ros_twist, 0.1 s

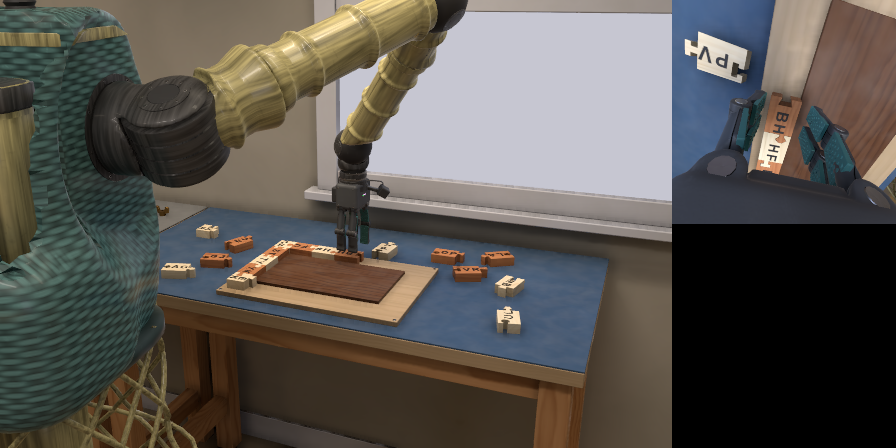R 738 -284 69, 0 0 -100, -99 15 0, 55. Base. Camera -841 -752 678, 90 29 -33, 30 -95 -1

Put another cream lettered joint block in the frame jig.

twist: {linear: {x: -0.021, y: -0.192, z: 0.037}, angular: {x: 0.00, y: -0.01, z: -0.92}}
gripper: {position: 0.055}
cmd_vel: {linear: {x: 0.000, y: 0.000}, angular: {z: 0.00}}
